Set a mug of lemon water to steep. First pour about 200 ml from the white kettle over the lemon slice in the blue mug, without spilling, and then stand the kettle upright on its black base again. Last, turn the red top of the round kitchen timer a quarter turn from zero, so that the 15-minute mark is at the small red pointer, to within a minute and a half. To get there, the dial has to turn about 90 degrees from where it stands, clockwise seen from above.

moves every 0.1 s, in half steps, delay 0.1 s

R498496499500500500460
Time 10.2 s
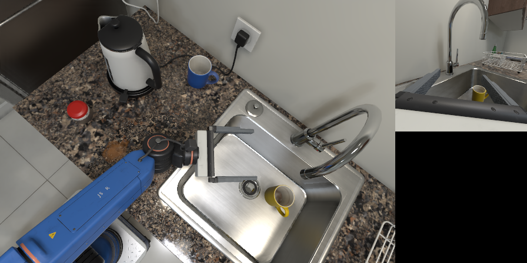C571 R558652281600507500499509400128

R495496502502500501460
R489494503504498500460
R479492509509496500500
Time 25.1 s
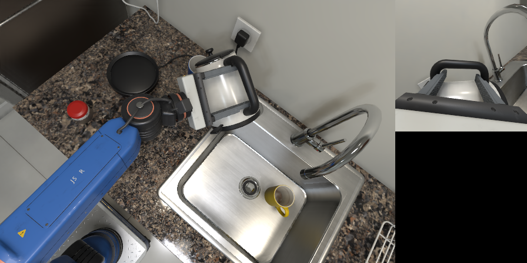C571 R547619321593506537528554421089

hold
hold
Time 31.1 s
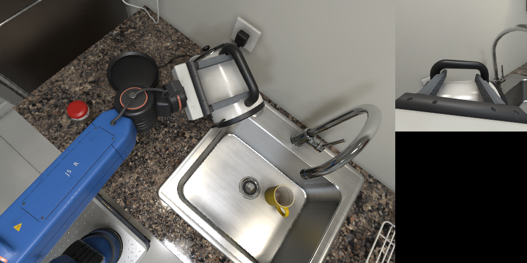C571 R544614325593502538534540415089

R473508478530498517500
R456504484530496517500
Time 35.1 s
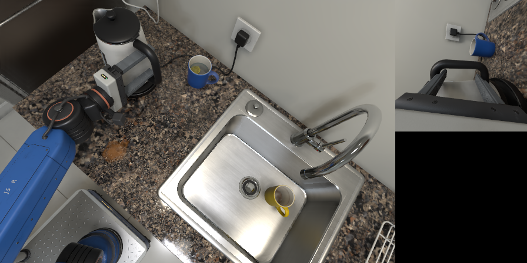C571 R482637350564514575492599489089

R498498499
R499504497
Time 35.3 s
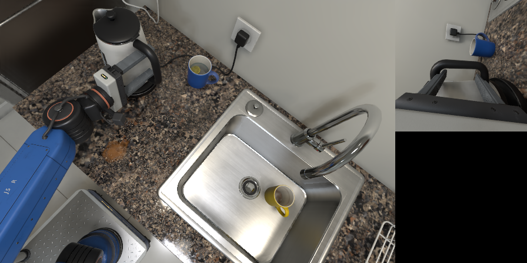C571 R482637350564514575492599489089

R499512497504500505500
R499516497
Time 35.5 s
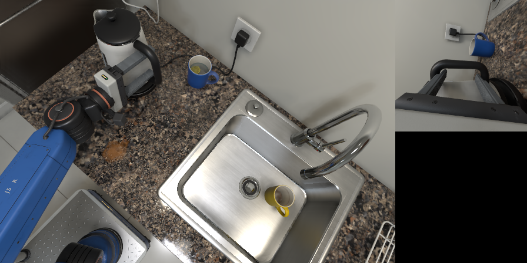C571 R482638350564514575492599489089

R498518499
R498516499
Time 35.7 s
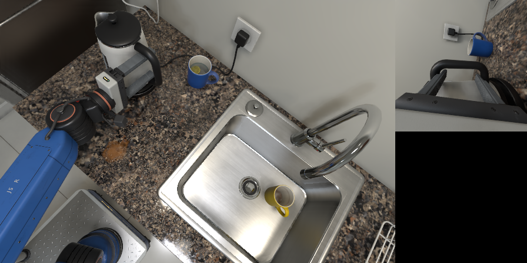C571 R482640350564514575492599489089

R497508498
R497504498504500505500
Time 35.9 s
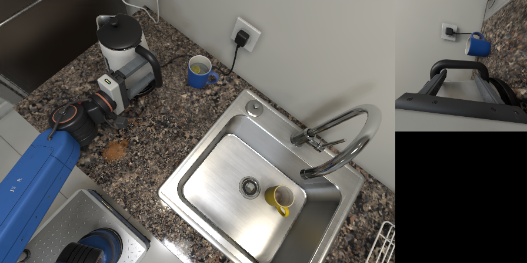C571 R482643350564514575492599489089

R498500499
R498498499
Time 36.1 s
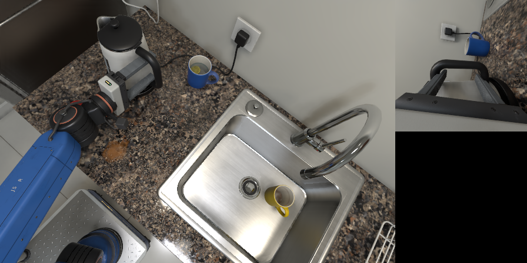C571 R482643350564513576491599490089

hold
hold
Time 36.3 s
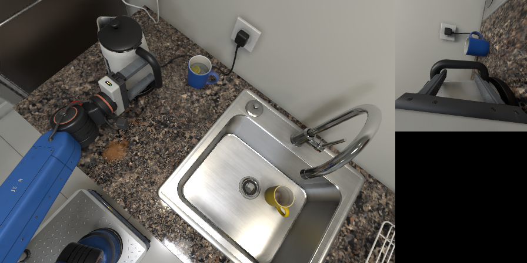C571 R482644350564513576491599490089

hold
hold
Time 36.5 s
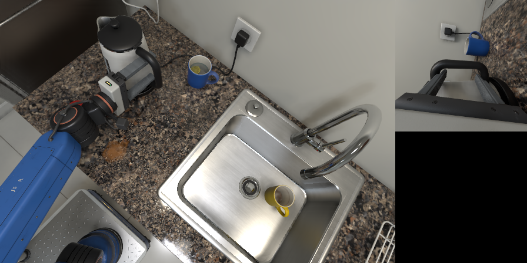C571 R482644350564513576491599490089

hold
hold
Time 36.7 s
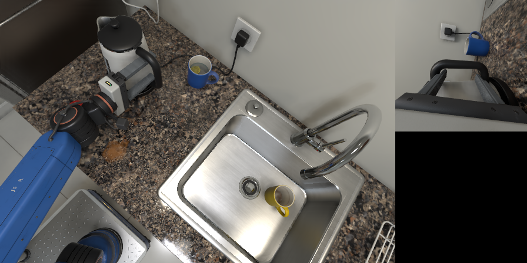C571 R482644350564513576491599490089

hold
hold
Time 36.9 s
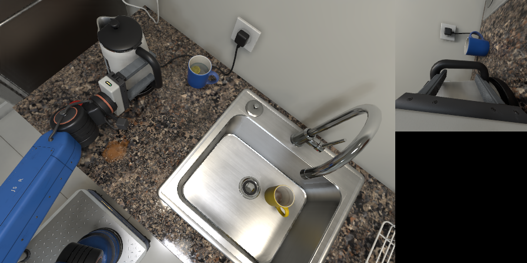C571 R482644350564513576491599490089

hold
R498498499501500503490
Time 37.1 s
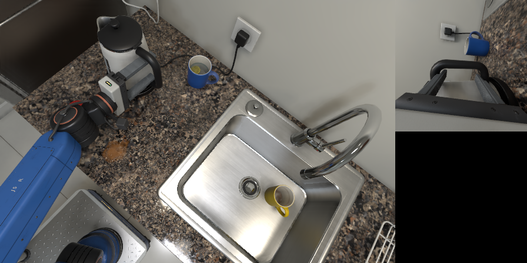C571 R482644350564513576491599490089

R498498499501500503490
R498498499501500503490
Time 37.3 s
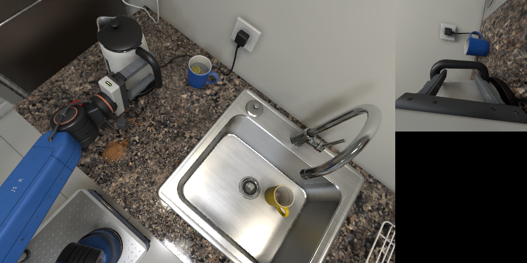C571 R482644350564513576491599491089

hold
hold
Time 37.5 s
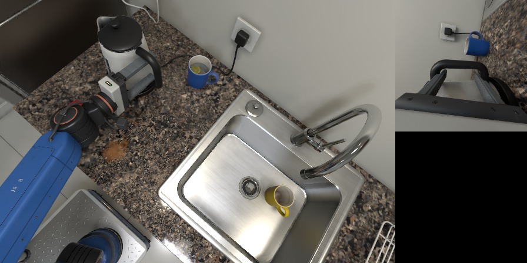C571 R482644350564513576491599490089

R498496499502500501493
hold
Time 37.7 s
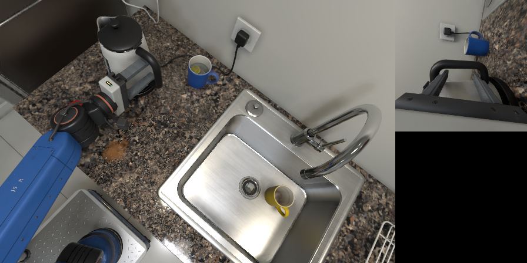C571 R482644350564514576490599491079

R498496499500500500500
hold
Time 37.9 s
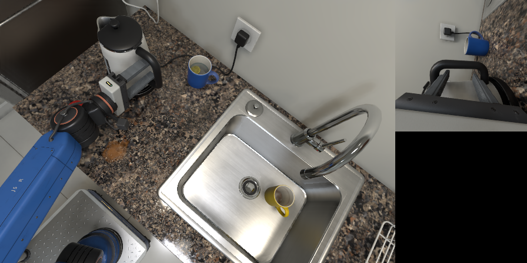C571 R482644350564513576490599491072

hold
R496496495
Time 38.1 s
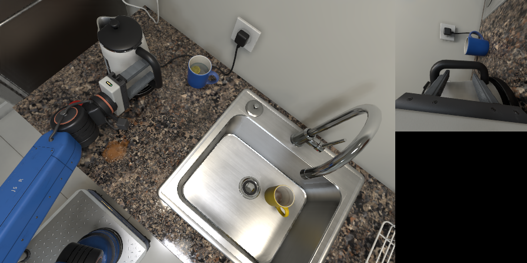C571 R482644350564514576490599491072

R492494491
R485490482
